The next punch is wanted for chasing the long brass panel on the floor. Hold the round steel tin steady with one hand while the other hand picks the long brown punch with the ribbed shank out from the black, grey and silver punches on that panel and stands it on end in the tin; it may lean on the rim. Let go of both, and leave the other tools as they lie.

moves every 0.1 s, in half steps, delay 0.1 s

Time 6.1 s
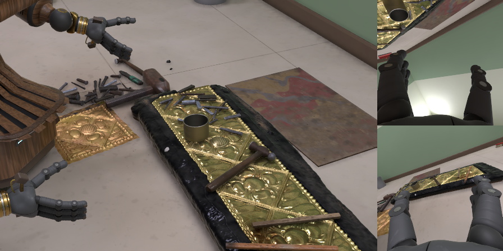C532 R428703502588508547544525414126t500425645i523574647m500574647r477574647e317655519 L447681678595529508506456590126t500576645i523426647m500426647r477426647e319635708

hold
R500504500 L500506500
R500518500e500518500 L500518500e500518500
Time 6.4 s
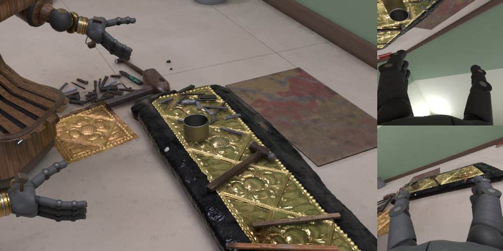C532 R428703502588508547544525414126t500425645i523574647m500574647r477574647e317655519 L447681678595529508506456590126t500576645i523426647m500426647r477426647e319635708

R500536500e500536500 L500534500e500536500
R500546500e502546501 L500546500e500544500
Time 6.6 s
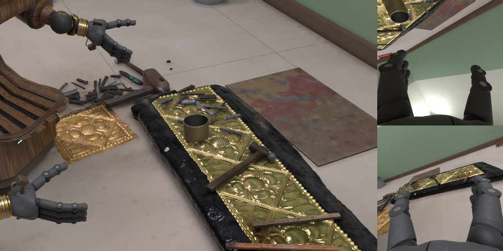C532 R428708502588508547544525414126t500425645i523574647m500574647r477574647e318659519 L447686678595529508506456590126t500576645i523426647m500426647r477426647e319639708

R500548500e506544501 L500548500e501544498
R500544500e503542502 L500544500e501542498
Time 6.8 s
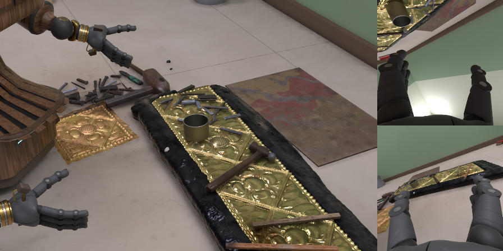C532 R427712502588508547544525414126t500425645i523574647m500574647r477574647e318661519 L447690678595529508506456590126t500576645i523426647m500426647r477426647e319642708

R500534500e497538498 L500534500e499538502
R500518500e490528497 L500518500e497528505
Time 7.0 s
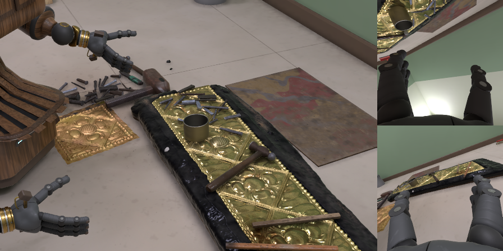C532 R428717502588508547544525414126t500425645i523574647m500574647r477574647e318668519 L447695678595529508506456590126t500576645i523426647m500426647r477426647e319648708

hold
hold
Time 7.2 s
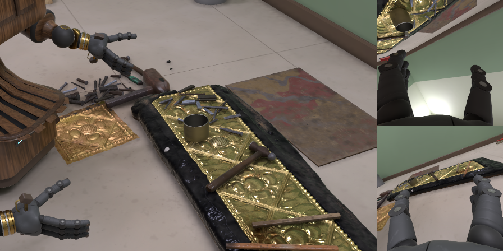C532 R428718502588508547544525414126t500425645i523574647m500574647r477574647e317669519 L447696678595529508506456590126t500576645i523426647m500426647r477426647e319650708

hold
hold
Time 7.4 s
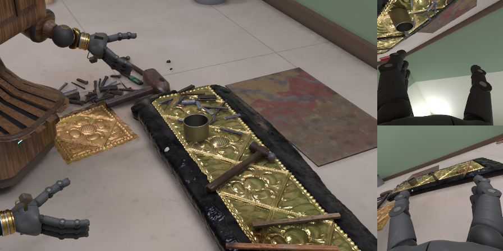C532 R428718502588508547544525414126t500425645i523574647m500574647r477574647e317669518 L447696678595529508506456590126t500576645i523426647m500426647r477426647e319650708

L506522501485494506500
L512546502468490512500
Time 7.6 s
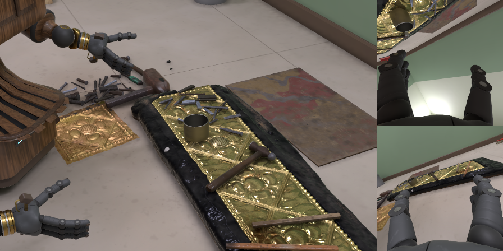C532 R428718502588508547544525414126t500425645i523574647m500574647r477574647e317669519 L447696678595530508505458590126t500576645i523426647m500426647r477426647e319650708

L519566504455484518500
L523582504446480522500
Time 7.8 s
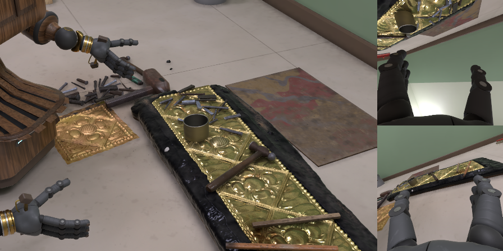C532 R428718502588508547544525414126t500425645i523574647m500574647r477574647e317669519 L450705679592538508501476597126t500576645i523426647m500426647r477426647e324653710

L527590501439476527500
L528594500434472531500
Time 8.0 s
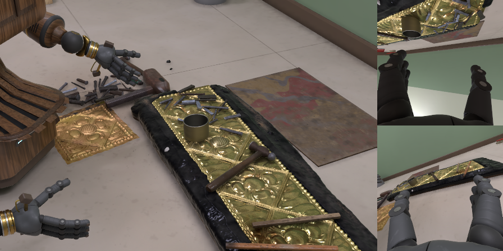C532 R428718502588508547544525414126t500425645i523574647m500574647r477574647e317669519 L452713679589545507496493600126t500576645i523426647m500426647r477426647e327655711

L527592497433468533500
L528588495432466535500
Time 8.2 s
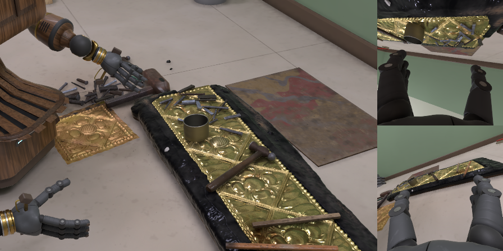C532 R428718502588508547544525414126t500425645i523574647m500574647r477574647e317669519 L455723679582557503484517597126t500576645i523426647m500426647r477426647e334659713

L530578492434464536500
L531568490435462537500
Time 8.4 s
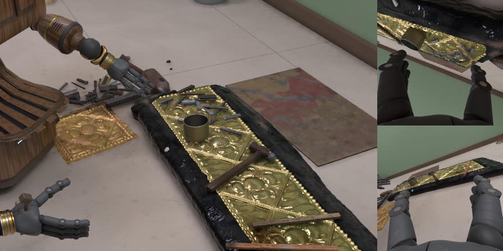C532 R428718502588508547544525414126t500425645i523574647m500574647r477574647e317669519 L458733678574567498468538587126t500576645i523426647m500426647r477426647e341663715

L532556488436462540500
L536542486436460540500
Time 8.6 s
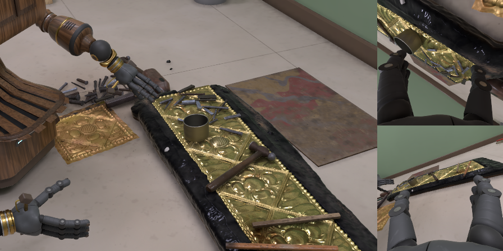C532 R428718502588508547544525414126t500425645i523574647m500574647r477574647e317669519 L461740676565575491450551570126t500576645i523426647m500426647r477426647e350665717

L541528484437458538500
L545516482437458538500
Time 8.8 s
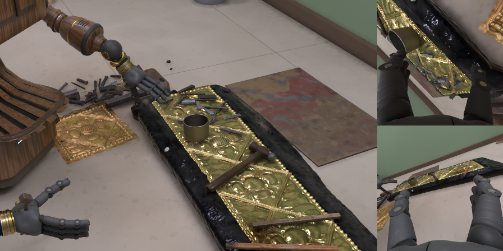C532 R428718502588508547544525414126t500425645i523574647m500574647r477574647e317669519 L467745674554582479429557541126t500576645i523426647m500426647r477426647e362667720

L549500482439458539500
L555486480439458539500
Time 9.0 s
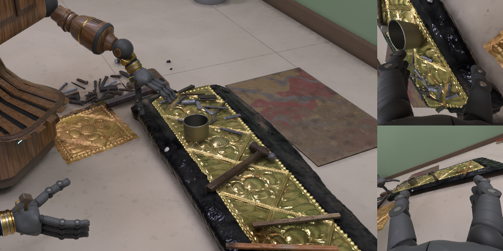C532 R428718502588508547544525414126t500425645i523574647m500574647r477574647e317669519 L470746672548583470419555522126t500576645i523426647m500426647r477426647e367668721

L561470482437460538500
L568454486438460536500
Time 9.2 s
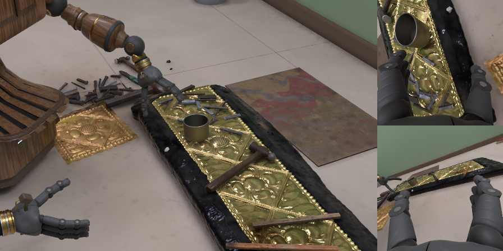C532 R428718502588508547544525414126t500425645i523574647m500574647r477574647e317669519 L477744670542581459410544497126t500576645i523426647m500426647r477426647e375667723

L573440489439460534500
L573440489443464532500
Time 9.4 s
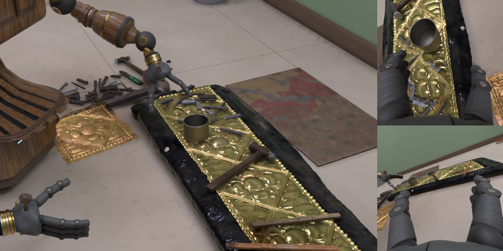C532 R428718502588508547544525414126t500425645i523574647m500574647r477574647e317669519 L484738669538575447408528474126t500576645i523426647m500426647r477426647e383666724

L566474480454472524500
L559516469466480515500
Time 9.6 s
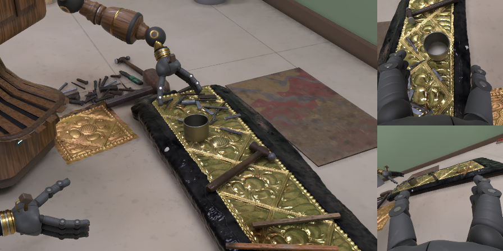C532 R428718502588508547544525414126t500425645i523574647m500574647r477574647e317669519 L494733666538566435411508456126t500576645i523426647m500426647r477426647e393666723

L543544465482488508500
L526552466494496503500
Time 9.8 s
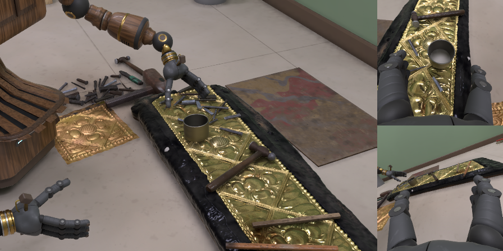C532 R428718502588508547544525414126t500425645i523574647m500574647r477574647e317669519 L499737662539562432413501451126t500576645i523426647m500426647r477426647e398670715

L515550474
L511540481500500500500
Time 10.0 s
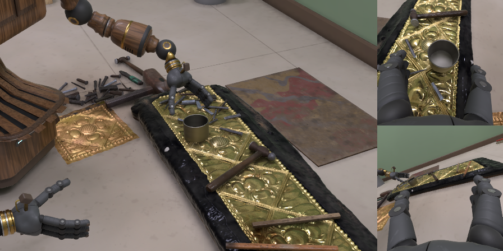C532 R428718502588508547544525414126t500425645i523574647m500574647r477574647e317669519 L501743659538562431413500451126t500576645i523426647m500426647r477426647e401672709

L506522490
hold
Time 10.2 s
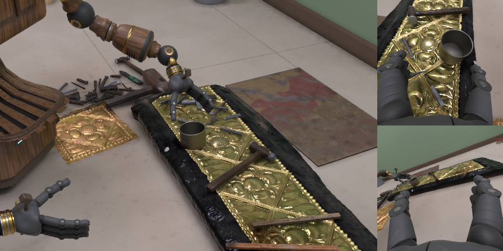C532 R428718502588508547544525414126t500425645i523574647m500574647r477574647e317669519 L502746658538561431413500451126t500576645i523426647m500426647r477426647e403673706

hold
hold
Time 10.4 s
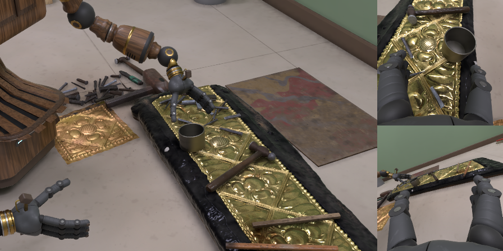C532 R427718502588508547544525414126t500425645i523574647m500574647r477574647e317669519 L502746658538562431413500451126t500576645i523426647m500426647r477426647e403673706

hold
L495490484
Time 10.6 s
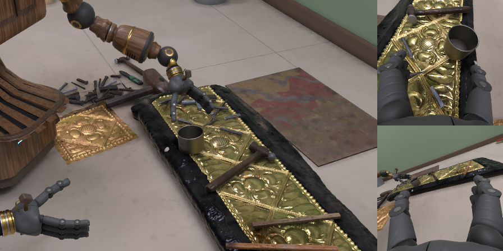C532 R428718502588508547544525414126t500425645i523574647m500574647r477574647e317669519 L502746658538562431413500451126t500576645i523426647m500426647r477426647e402673706

L490482465
L490484453
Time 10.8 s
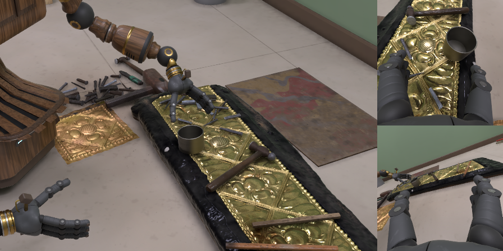C532 R428718502588508547544525414126t500425645i523574647m500574647r477574647e317669519 L501744655538562431413500451126t500576645i523426647m500426647r477426647e402673706

L490490448500498500500
L491496451
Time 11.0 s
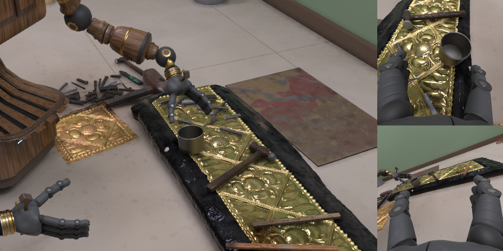C532 R428718502588508547544525414126t500425645i523574647m500574647r477574647e317669519 L500743650539562431413500451126t500576645i523426647m500426647r477426647e400674705

L494498462
L498500478
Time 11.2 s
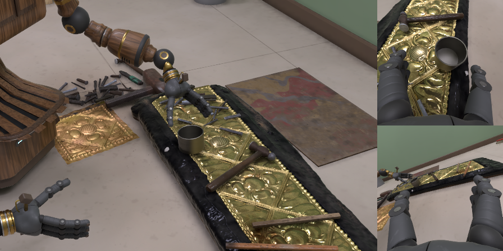C532 R428718502588508547544525414126t500425645i523574647m500574647r477574647e317669519 L499743644539562432413500450126t500576645i523426647m500426647r477426647e398676701

hold
hold
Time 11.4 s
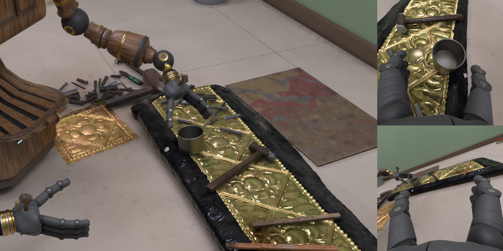C532 R428718502588508547544525414126t500425645i523574647m500574647r477574647e317669519 L499743643539562432413500450126t500576645i523426647m500426647r477426647e398676700

hold
L499504486t500495500i500505500m500505500r500505500
L498510467
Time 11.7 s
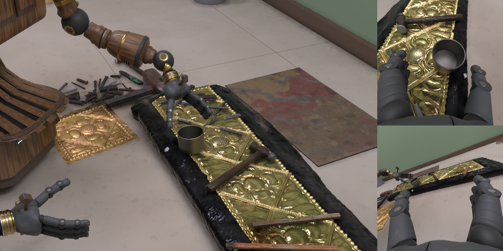C532 R428718502588508547544525414126t500425645i523574647m500574647r477574647e317669519 L499743643539562432413500450126t500576645i523426647m500426647r477426647e398676700

L502518455t500495500i500505500m500505500r500505500
L505524455t500496500i500504500m500504500r500504500
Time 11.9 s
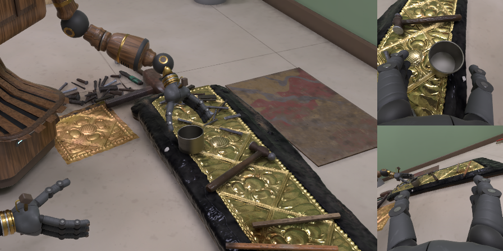C532 R428718502588508547544525414126t500425645i523574647m500574647r477574647e317669519 L499744638539562432413500450123t500571645i523431647m500431647r477431647e398677697

L507528460500502500500
L509528468t500494502i500503501m500503501r500503501
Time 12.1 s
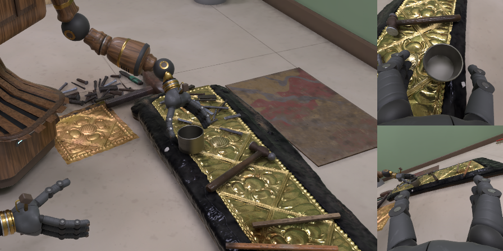C532 R428718502588508547544525414126t500425645i523574647m500574647r477574647e317669519 L499747634539562432413500451118t500569645i523433647m500433647r477433647e399678692

L509524475t500499500i500501500m500501500r500501500
L508518482t500494502i500503501m500503501r500503501
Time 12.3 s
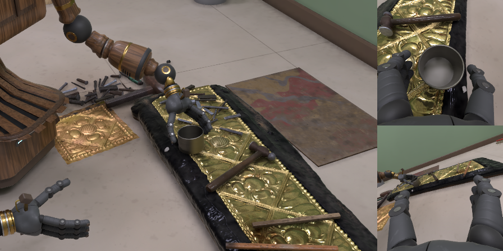C532 R428718502588508547544525414126t500425645i523574647m500574647r477574647e317669519 L501751630538562431413500451114t500567646i523435647m500435647r477435647e403678686

L505510491t500486502i500508501m500508501r500508501
Lt500499500i500501500m500501500r500501500
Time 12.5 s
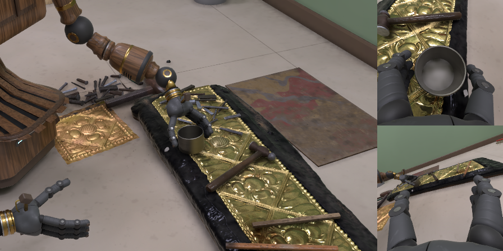C532 R428718502588508547544525414126t500425645i523574647m500574647r477574647e317669519 L501752628538562431413500451111t500565647i523436648m500436648r477436648e404678685

Lt500494500i500503500m500503500r500503500
Lt500508498i500495499m500495499r500495499
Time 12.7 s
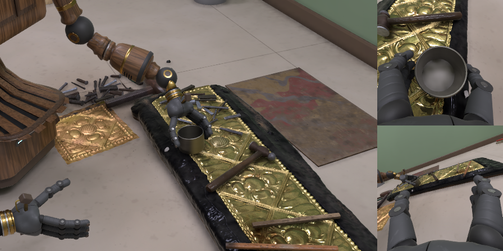C532 R428718502588508547544525414126t500425645i523574647m500574647r477574647e317669519 L502752629538562431413500451103t500560647i523439648m500439648r477439648e404678685

Lt500502498i500501499m500501499r500501499
Lt500494498i500509499m500509499r500509499
Lt500489498
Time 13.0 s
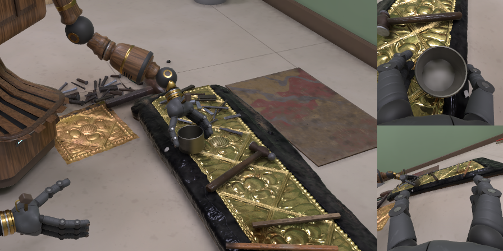C532 R428718502588508547544525414126t500425645i523574647m500574647r477574647e317669519 L502752629538562431413500451108t500563646i523437647m500437647r477437647e404678685

Lt500490499i500511499m500510499r500510499
Lt500493500i500511500m500511500r500511500
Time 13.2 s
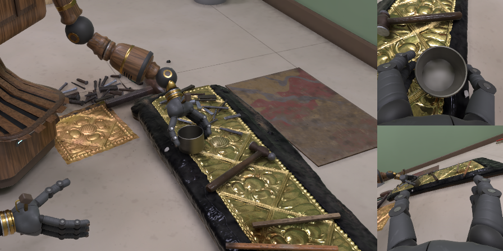C532 R428718502588508547544525414126t500425645i523574647m500574647r477574647e317669519 L502752629538562431413500451094t500557645i523445647m500445647r477445647e404678685

Li500512500m500512500r500512500
Lt500505500i500500501m500500501r500501500
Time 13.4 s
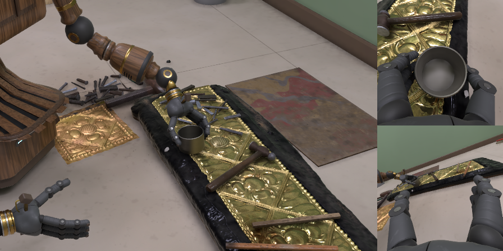C532 R428718502588508547544525414126t500425645i523574647m500574647r477574647e317669519 L502752629538562431413500451085t500553645i523451646m500451646r477449646e404678685

Lt500499500i500499500m500499500r500501500
Lt500492501i500501500m500501500r500502500
